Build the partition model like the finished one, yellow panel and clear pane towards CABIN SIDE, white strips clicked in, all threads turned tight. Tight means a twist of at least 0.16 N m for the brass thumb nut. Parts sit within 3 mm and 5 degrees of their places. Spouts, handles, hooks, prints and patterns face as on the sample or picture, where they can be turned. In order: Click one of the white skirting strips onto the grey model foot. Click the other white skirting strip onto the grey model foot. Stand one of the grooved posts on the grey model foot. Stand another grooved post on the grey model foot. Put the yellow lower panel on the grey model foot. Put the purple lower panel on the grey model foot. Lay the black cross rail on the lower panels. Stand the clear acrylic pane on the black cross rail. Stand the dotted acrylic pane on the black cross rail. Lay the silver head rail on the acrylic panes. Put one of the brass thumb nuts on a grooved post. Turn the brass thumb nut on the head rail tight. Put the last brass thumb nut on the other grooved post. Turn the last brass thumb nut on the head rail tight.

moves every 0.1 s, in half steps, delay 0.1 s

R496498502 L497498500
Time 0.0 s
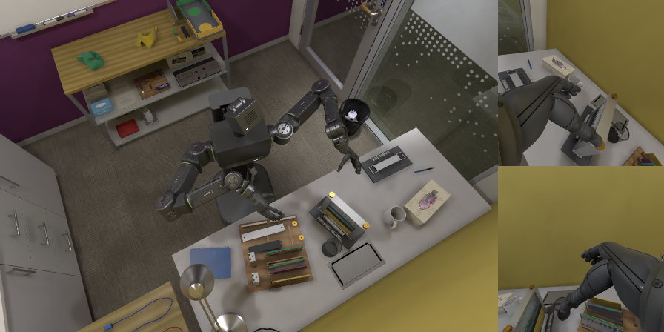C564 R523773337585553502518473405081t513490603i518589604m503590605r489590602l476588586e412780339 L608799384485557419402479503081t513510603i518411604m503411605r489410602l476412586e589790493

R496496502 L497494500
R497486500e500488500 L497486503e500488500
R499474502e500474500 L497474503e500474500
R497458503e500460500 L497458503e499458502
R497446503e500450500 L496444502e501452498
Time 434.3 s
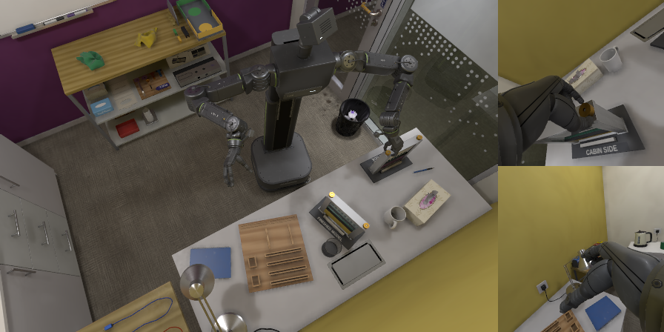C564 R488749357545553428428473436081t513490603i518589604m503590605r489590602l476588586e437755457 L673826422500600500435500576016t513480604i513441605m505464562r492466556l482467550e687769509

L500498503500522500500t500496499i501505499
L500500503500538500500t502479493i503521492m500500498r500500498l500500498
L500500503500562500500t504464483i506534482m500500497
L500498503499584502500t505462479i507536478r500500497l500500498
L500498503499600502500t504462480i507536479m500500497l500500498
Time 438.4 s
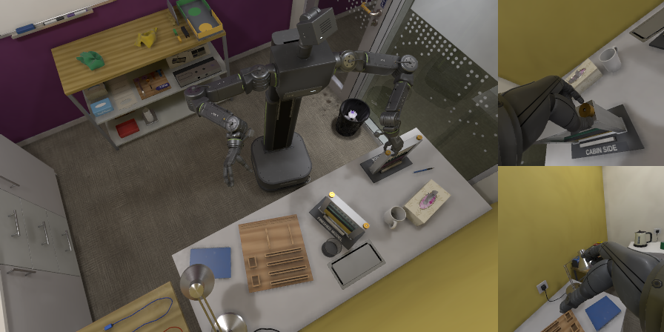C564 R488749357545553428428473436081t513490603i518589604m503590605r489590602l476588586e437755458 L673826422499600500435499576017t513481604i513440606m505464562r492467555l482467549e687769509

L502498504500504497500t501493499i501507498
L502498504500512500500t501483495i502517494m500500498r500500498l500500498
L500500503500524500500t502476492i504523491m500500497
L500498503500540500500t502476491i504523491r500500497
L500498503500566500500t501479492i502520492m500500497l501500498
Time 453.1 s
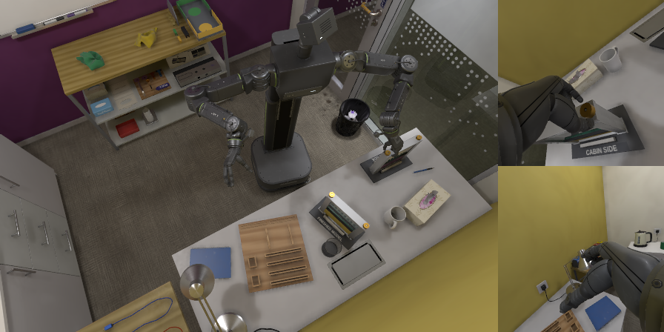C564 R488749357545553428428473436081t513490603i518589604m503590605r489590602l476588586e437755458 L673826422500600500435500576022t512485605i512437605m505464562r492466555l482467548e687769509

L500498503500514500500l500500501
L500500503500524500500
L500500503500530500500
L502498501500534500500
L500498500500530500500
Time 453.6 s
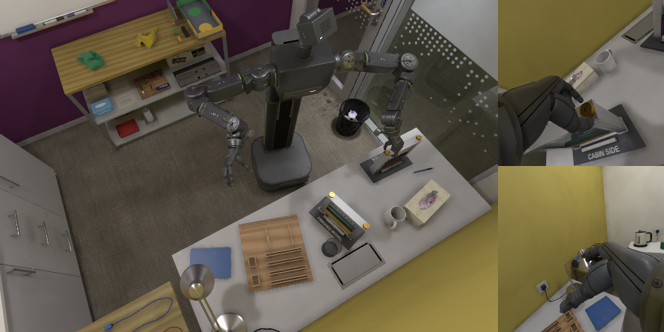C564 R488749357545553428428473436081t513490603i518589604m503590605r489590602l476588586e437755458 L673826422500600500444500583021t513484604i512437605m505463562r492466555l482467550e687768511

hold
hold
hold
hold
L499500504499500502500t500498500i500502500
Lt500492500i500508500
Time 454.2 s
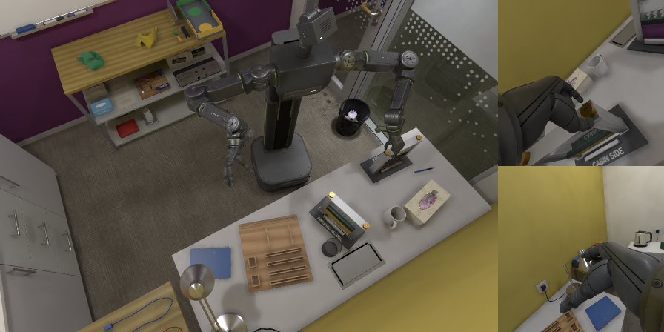C564 R488749357545553428428473436081t513490603i518589604m503590605r489590602l476588586e437755457 L673826422500600501455500589021t513484604i512437605m505463562r492466555l482467550e687766513

Lt500489500i501511500
L499498502t500492500
Lt501490497i502510497m500500499r500500499
Lt503475490i504524490m500500498r500500498l500499498
Lt506462479i507535479m500500497r500500497l501500498
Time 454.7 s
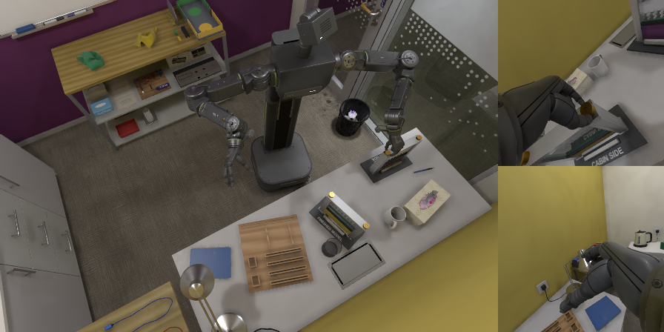C564 R488749357545553428428473436081t513490603i518589604m503590605r489590602l476588586e437755457 L673826422500600500455500589011t512477605i513445605m506463561r492466555l482467549e687766513

Lt506461477i507537477l501500498
Lt507460476i508538475m500500497r500500498l501500498
Lt506462476r500500498
Li508539474m500500497r500500498l500500498
Lt507463477r500500498l500500498
Lt507465478m500500497r500500498
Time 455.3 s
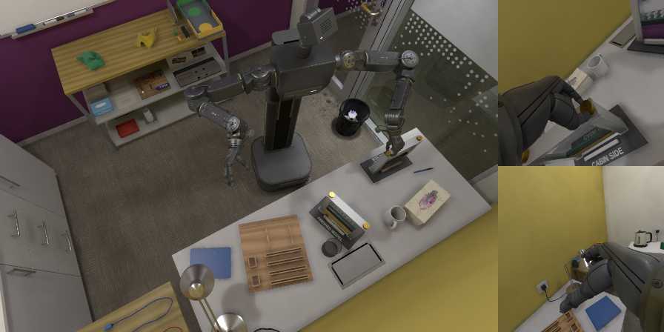C564 R488749357545553428428473436081t513490603i518589604m503590605r489590602l476588586e437755457 L673826422500600500455500589007t512472603i513443605m506463556r492466551l482467546e687766513

hold
Lt503480492i504524491m500500499
Lt499500500i500500501m500500502r500500501l500500501
Lt499500500i499499500m500500502
Lt500500499i498498499
Lt501500499i499499499
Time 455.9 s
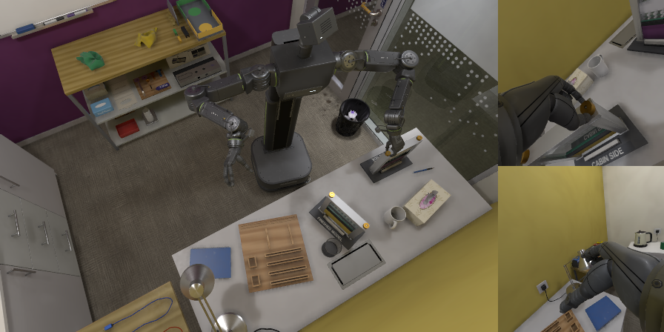C564 R488749357545553428428473436081t513490603i518589604m503590605r489590602l476588586e437755458 L673826422500600500455500589011t511475604i514441606m506463556r492466550l482467545e687766513

Lt501501500i499498500
Lt502508500i499494500m500500502r500500502l500500501
Lt503510501m500500504
Li500497500m500500505l500500501
Lt500503501i500501501r500500502l500500501
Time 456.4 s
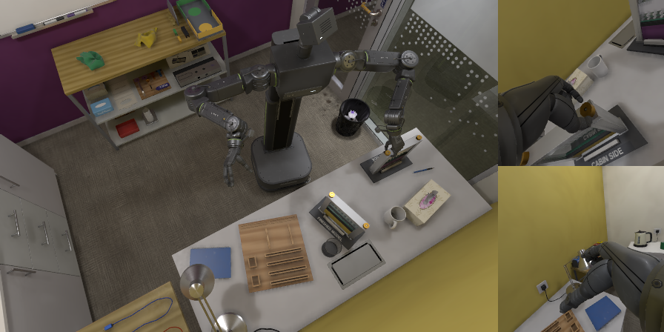C564 R488749357545553428428473436081t513490603i518589604m503590605r489590602l476588586e437755458 L673826422500600500455500589020t512482603i512436605m506463558r492467552l482467546e687766513

Lt499500501i500503501l500500501
Lt499498500m500500501l500500501
L500500503498498499500r500500502l500500501
L500500503498494499500t500499500l500500503
L499500502500486500500
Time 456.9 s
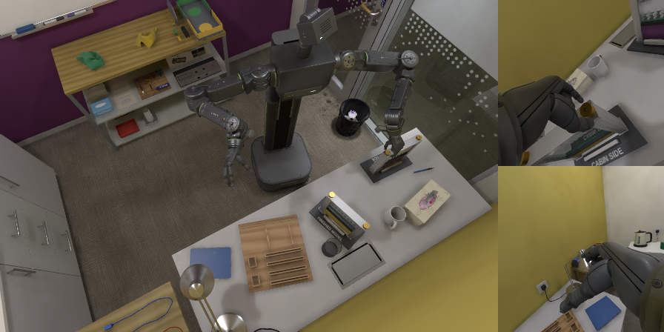C564 R488749357545553428428473436081t513490603i518589604m503590605r489590602l476588586e437755458 L673826422500600500455500589021t512484604i512438606m506464562r492467554l482467548e687766513

L499498502500478500500
L499498502500470500500
L500498503500466500500
L500500503500470500500
hold
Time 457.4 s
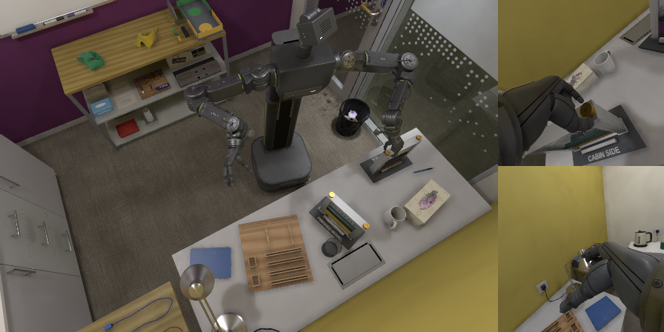C564 R488749357545553428428473436081t513490603i518589604m503590605r489590602l476588586e437755457 L673826422500600500441500581021t512484604i512438606m506464562r492467555l482467550e687768511

hold
L499498502
hold
hold
Lt500497500i500504500
Lt500492500i500510500
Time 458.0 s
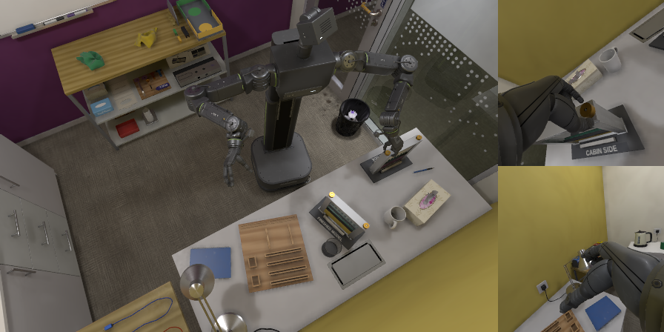C564 R488749357545553428428473436081t513490603i518589604m503590605r489590602l476588586e437755458 L673826422500600500435500576021t512484604i512438606m506464562r492467555l482467550e687769510

Lt500488500i501512500
L499500502i500507500
Lt501492498i502510497
Lt503475490i505528487m500500498r499499498l501500498
L500500500t505462479i508539475m500500497r500500497
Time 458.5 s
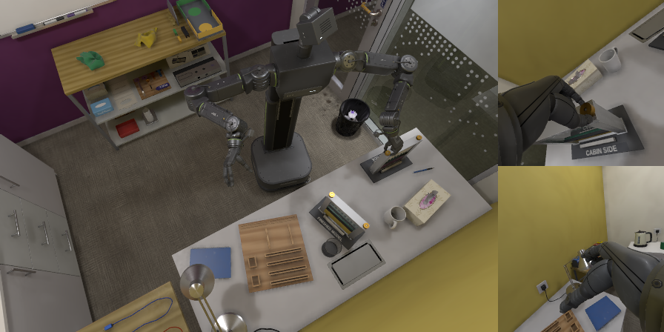C564 R488749357545553428428473436081t513490603i518589604m503590605r489590602l476588586e437755458 L673826422500600500435500576011t512478605i513446606m506463562r492467555l482467550e687769510

Lt506459476i509539473
Lt506458474i509540471m500500497r500500498l500500498
Lr500500498
Lt506461476i510543470m500500497r500500498l500500498
Lt506463478i511545469r500500498l501500498
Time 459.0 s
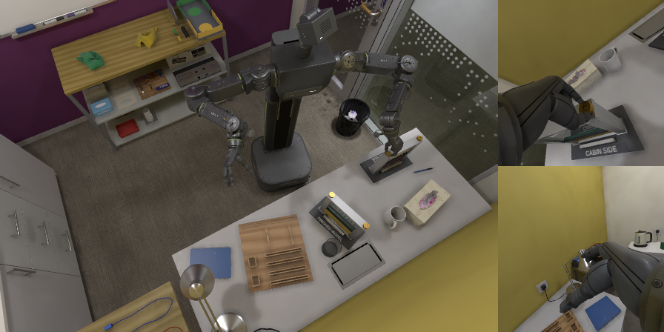C564 R488749357545553428428473436081t513490603i518589604m503590605r489590602l476588586e437755457 L673826422500600500435500576007t513473603i512443605m506463557r492466551l482467547e687770509

hold
Lt506464478i511546469m500500498r500500498l500500498
hold
hold
L500496503m500499498r499499499l500499499
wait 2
L499496504500518500500
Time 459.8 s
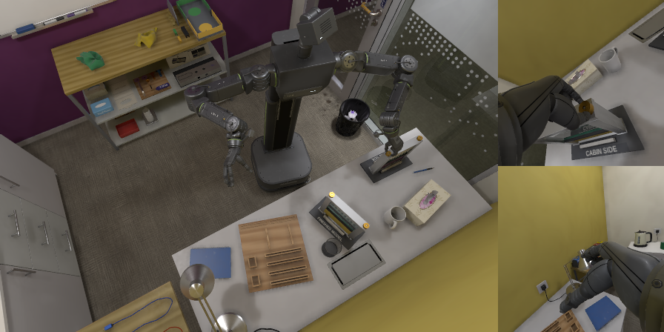C564 R488749357545553428428473436081t513490603i518589604m503590605r489590602l476588586e437755458 L673826422500600500435500576008t513473603i512443605m506462553r491466548l482466544e687769510

L498496506500538500500t505464478r500499499l500499499
L499496507500552500500
L499496507500558500500
L499496507500560500500
L499496504499558502500
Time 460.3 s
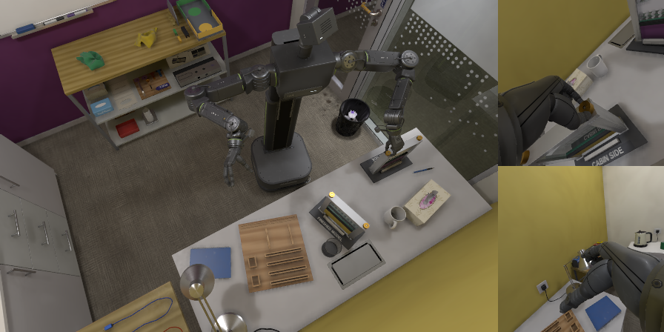C564 R488749357545553428428473436081t513490603i518589604m503590605r489590602l476588586e437755458 L673826422500600500460500592008t514473603i512443605m506462553r491465547l482465543e687766514

L499494502497540500500
L500494500497522500500
hold
hold
hold
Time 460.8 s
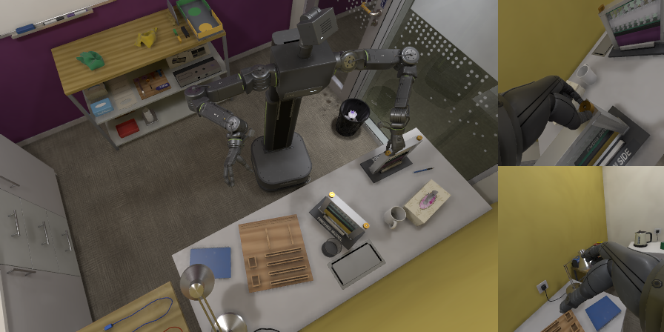C564 R488749357545553428428473436081t513490603i518589604m503590605r489590602l476588586e437755458 L673826422500600499481501598008t516473603i512443605m506462553r491465547l482465543e687763517

hold
L497496503500520500500t501464478i511546468r500499500
L497496503500540500500
L499496502500554500500
L500496500500558500500
L500496500500560500500
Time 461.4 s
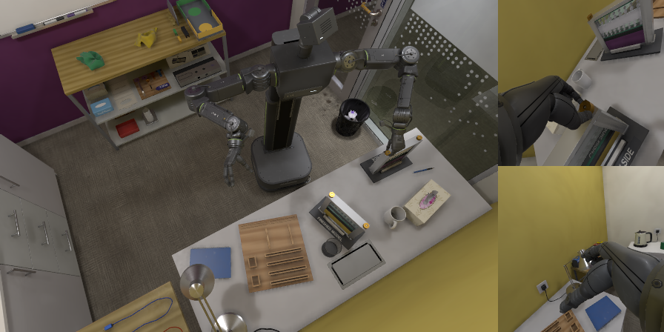C564 R488749357545553428428473436081t513490603i518589604m503590605r489590602l476588586e437755458 L673826423500600500498500600008t516473603i512443605m506462553r492464547l482465543e687762517

L500496500500558500500
L499494502498542499500t498464478
L497494503498524499500
hold
L496494502500504500500
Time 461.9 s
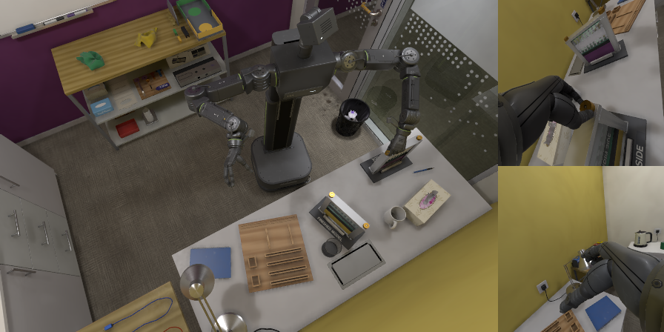C564 R488749357545553428428473436081t513490603i518589604m503590605r489590602l476588586e437755458 L673826422500600500532500595008t519473603i512443605m506462553r492464547l482465543e687763516

Lt495464478i510546468
hold
Lt497480492i505527489
L496496502t501500500i500501500
L496496502t500501500i500499500
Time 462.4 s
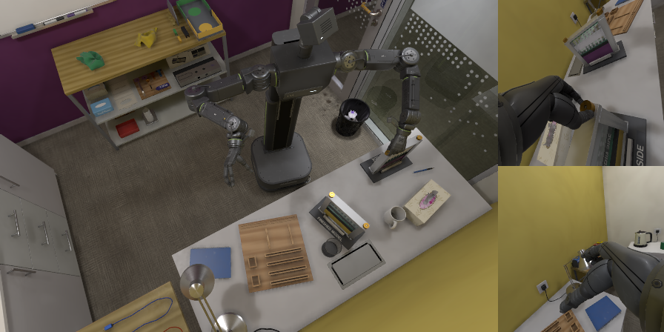C564 R488749357545553428428473436081t513490603i518589604m503590605r489590602l476588586e437755458 L673826422500600500533501595009t520475604i512444605m506462553r492464547l482465543e687763516

Lt499500499i500497500
Lt499500499i500498500
Lt499501500i500498500
Lt497512501i500491500m500501504r500500501l500502502
Lt495516501i500486500m500500505r500502505l501502503
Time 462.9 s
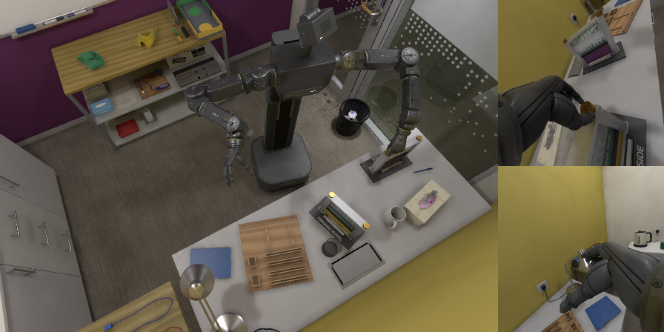C564 R488749357545553428428473436081t513490603i518589604m503590605r489590602l476588586e437755458 L673825422500600500533501594014t519477603i512440605m506462553r492464547l482465543e687763516

Lt495519501i500482500m500500505r500501504l501502505
Lt496518500i500482500m499500505
Lt498514500m499501504r500500502
Li501497500m500501503l500500502
Lt499503500m500500502r500500502
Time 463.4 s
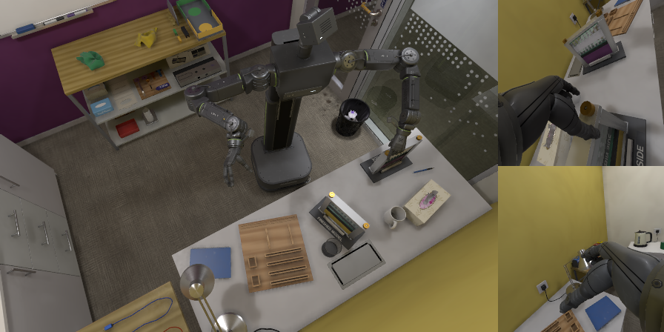C564 R488749357545553428428473436081t513490603i518589604m503590605r489590602l476588586e437755458 L673825422500600500533500594052t513503604i512415605m505464561r492466552l482467548e687764516

hold
Lr500500502l500500501
L499498502
L498498499
Lr500501501
hold
L497498500
hold
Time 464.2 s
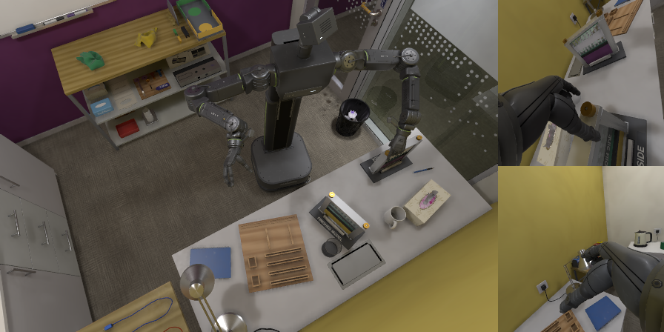C564 R488749357545553428428473436081t513490603i518589604m503590605r489590602l476588586e437755458 L673825422500600500533500594052t513504604i513417605m505463562r492466556l482467550e687764515

L497496500
L499486502
L499474502
L502452504498496499500
L508432509497490497500
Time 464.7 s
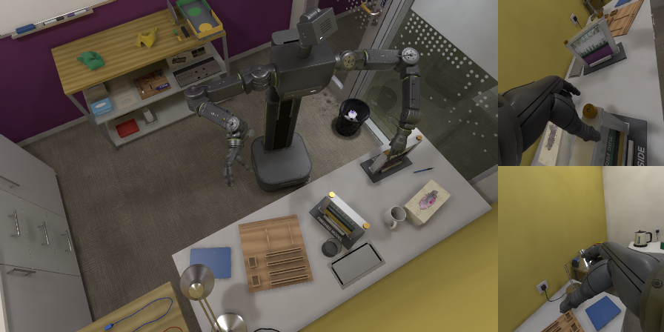C564 R488749357545553428428473436081t513490603i518589604m503590605r489590602l476588586e437755458 L673823422500600500533500594052t513504604i513417606m505463562r492467556l482467550e687763515

L518422520493480496500
L526430529489470494500
L532444537487462494500
L535456539485458493500e489456558
L538462539485456493500e485458560
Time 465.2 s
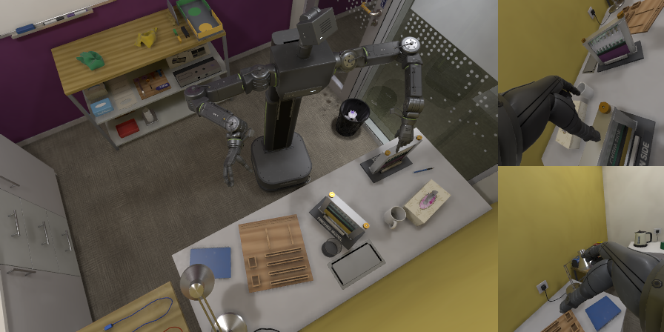C564 R488749357545553428428473436081t513490603i518589604m503590605r489590602l476588586e437755458 L677809426504600494515505599052t513504604i513417605m505463562r492467556l482467550e686755523

L538464539484456492500
L538466539484456492500
L537466538484456492500
L537466538484456495500
L535468536484458495500
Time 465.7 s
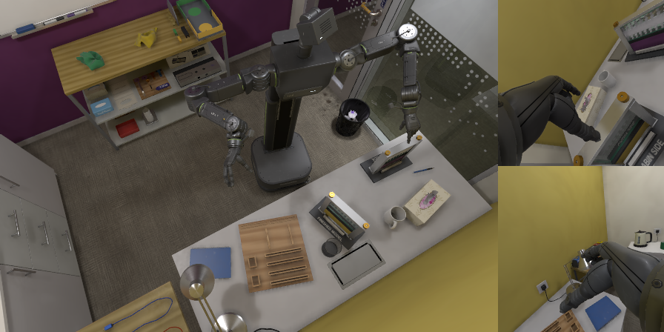C564 R488749357545553428428473436081t513490603i518589604m503590605r489590602l476588586e437755457 L685803433513598486487516598052t513504604i513417605m505463562r492467556l482467550e682746535

L532470534485462493500
L526476529488468493500
L518484520493478496500
L510490510
hold
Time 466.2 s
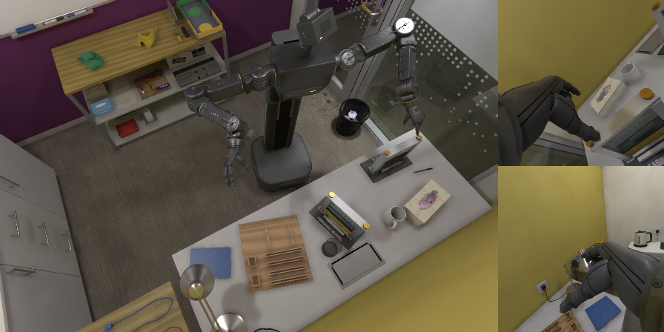C564 R488749357545553428428473436081t513490603i518589604m503590605r489590602l476588586e437755457 L692797439522596481463526589052t513504604i513417605m505463562r492467556l482467550e679743542

hold
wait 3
L497502503
hold
hold
hold
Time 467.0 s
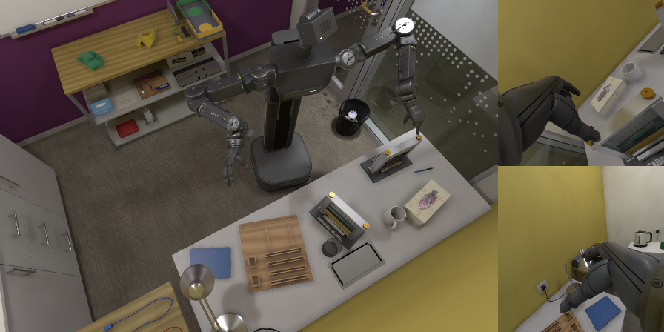C564 R488749357545553428428473436081t513490603i518589604m503590605r489590602l476588586e437755457 L692797439522596481462526589052t513504604i513417605m505463562r492467556l482467550e679743542

hold
hold
hold
hold
hold
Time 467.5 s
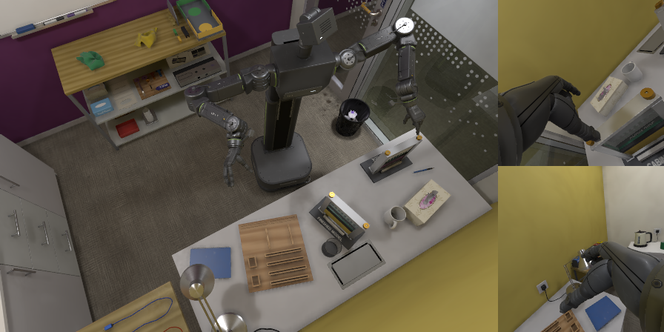C564 R488749357545553428428473436081t513490603i518589604m503590605r489590602l476588586e437755457 L692797439522596481462526589052t513504604i513417605m505463562r492467556l482467550e679743542

hold
hold
hold
hold
hold
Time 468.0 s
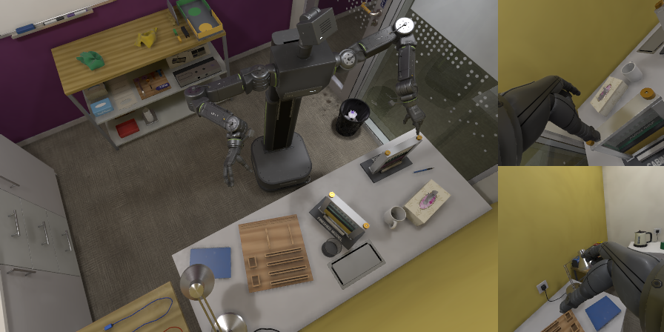C564 R488749357545553428428473436081t513490603i518589604m503590605r489590602l476588586e437755457 L692797439522596481462526589052t513504604i513417605m505463562r492467556l482467550e679743542

done
